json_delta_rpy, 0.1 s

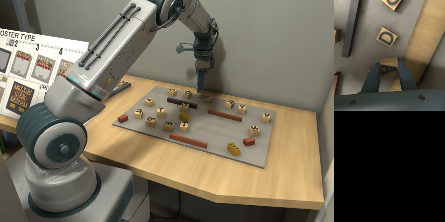R 642 -216 61, 0 -1 -100, 97 25 -1, 29. Base. Camera -306 -354 503, 83 24 -51, 28 -96 2

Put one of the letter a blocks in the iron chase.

{"arm": {"position": {"x": 0.3, "y": 10.2, "z": 6.7}, "rotation": {"roll": 0.0, "pitch": 0.0, "yaw": -1.0}, "grip": 0.23}}
